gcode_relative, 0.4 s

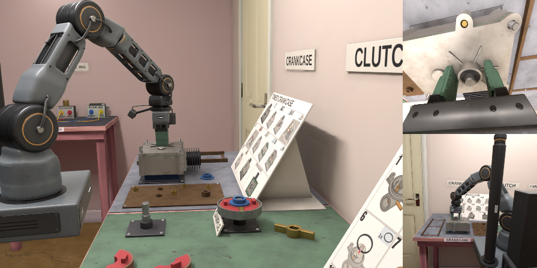R 408 300 107, 0 0 -100, 13 99 0, 47. Base. Camera 314 -974 354, 17 97 -17, 98 -18 -2

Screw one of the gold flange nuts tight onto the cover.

G91 G1 X0.7 Y-4.4 Z33.9
